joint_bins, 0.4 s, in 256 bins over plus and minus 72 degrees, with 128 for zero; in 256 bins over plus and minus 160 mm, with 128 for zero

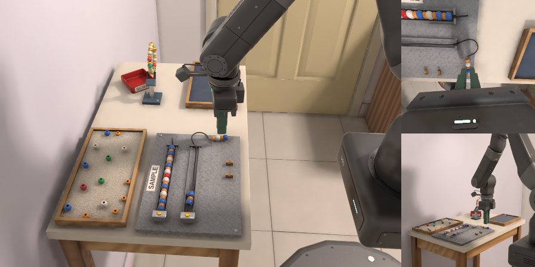R joints 10 41 106 -1 34 -17, 446 -133 43, 0 -1 -100, 13 -99 1, 9. Torso joints 484. Base. Camera 443 575 637, 6 -75 -66, -100 -7 0

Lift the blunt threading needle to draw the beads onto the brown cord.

130 132 134 130 118 124 22 128 128 128 128
